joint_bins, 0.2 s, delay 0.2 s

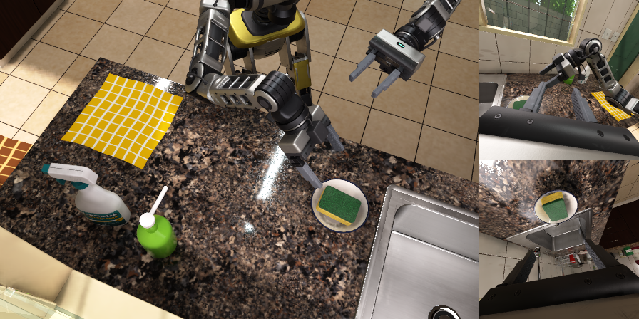R joints 82 30 -37 69 -113 87 -8, 644 -205 209, 58 40 -71, -57 82 0, 96. L joints 110 30 -92 89 136 -20 151, 537 -72 295, 35 -92 -17, -93 -36 0, 50. Torso joints 344. Camera 921 -533 947, -43 19 -88, 39 92 1

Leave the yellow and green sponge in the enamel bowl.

done
